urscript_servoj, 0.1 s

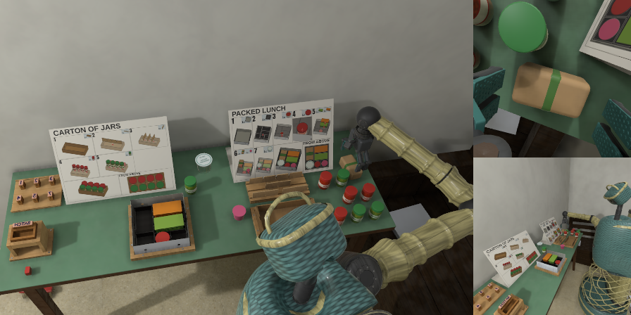R joints 126 94 67 116 -86 -102 -59, 518 -594 856, -1 1 -100, 99 -15 -1, 110. Torso joints 452. Camera -252 374 2204, 56 -31 -77, -45 -89 3
servoj([2.1947, 1.6474, 1.1647, 2.0318, -1.5067, -1.7887, -1.0232])
rq_move(5)
set_torso([0.452])

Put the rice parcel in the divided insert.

servoj([2.1878, 1.6525, 1.1564, 2.0343, -1.5152, -1.7758, -1.0263])
